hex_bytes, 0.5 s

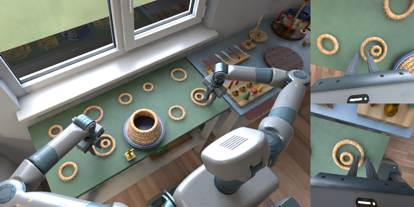R 360 1100 753, 0 100 0, 61 0 -80, 25. L -250 1074 429, 0 100 0, 54 0 84, 30. Base. Camera 1131, 3 83 55, 100 -4 0

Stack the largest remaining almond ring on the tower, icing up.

8068008647F87FB800D47800800800800800800C3B800800800
